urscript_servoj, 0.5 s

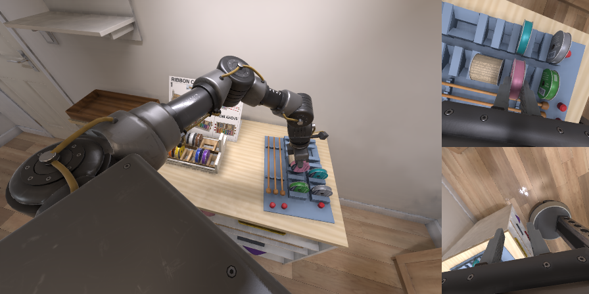R joints 130 56 -129 116 -77 17 44, 446 -415 313, 0 0 -100, -98 -18 0, 40. L joints 88 10 -115 70 -46 5 -85, 639 51 117, 17 -29 -94, -85 -52 1, 18. Torso joints 835. Base. Head 40 50. Camera 109 49 707, 49 41 -77, 64 -77 0
servoj([2.2736, 0.9743, -2.2468, 2.0293, -1.3463, 0.3008, 0.7734]) # right
rq_move(162) # right
servoj([1.5414, 0.1746, -2.0002, 1.2241, -0.8029, 0.0952, -1.4750]) # left
rq_move(214) # left
set_torso([0.835])
set_base([0.000, 0.000, 0.0000])
set_head([0.6971, 0.8732])

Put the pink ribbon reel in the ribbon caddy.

servoj([2.2757, 0.9747, -2.2467, 2.0279, -1.3480, 0.3028, 0.7714]) # right
servoj([1.7357, 0.3920, -1.9191, 1.6148, -0.9825, 0.0293, -1.1231]) # left
rq_move(232) # left
set_torso([0.834])
set_base([0.000, 0.000, 0.0002])
set_head([0.6954, 0.8726])
